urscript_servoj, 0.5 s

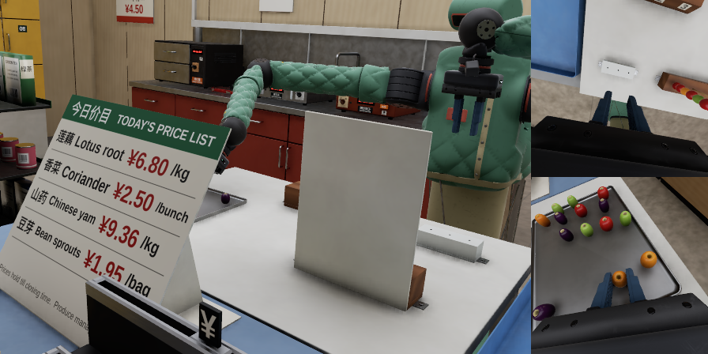R joints 108 82 -123 107 45 -47 -113, 775 -663 25, 66 -24 -71, -34 -94 0, 24. L joints 107 34 -90 101 -74 96 -121, 745 58 289, 0 0 -100, -16 -99 0, 28. Torso joints 611. Base. Camera 1923 207 476, -84 -46 -28, -49 87 5
servoj([1.8857, 1.4366, -2.1504, 1.8697, 0.7850, -0.8277, -1.9789]) # right
rq_move(200) # right
servoj([1.8723, 0.5869, -1.5754, 1.7712, -1.2990, 1.6719, -2.1085]) # left
rq_move(191) # left
set_torso([0.611])
set_base([0.000, 0.000, 0.0000])

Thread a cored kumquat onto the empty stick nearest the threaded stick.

servoj([1.9400, 1.4654, -2.0740, 1.9619, 0.8640, -0.9479, -2.0531]) # right
rq_move(206) # right
